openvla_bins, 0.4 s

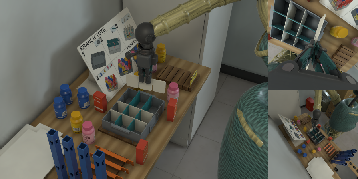R 48 -47 1553, 1 74 67, 33 -63 70, 2. Base. Camera 1187, -1 -74 -67

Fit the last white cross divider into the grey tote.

117 150 136 128 149 148 0 128 128 128
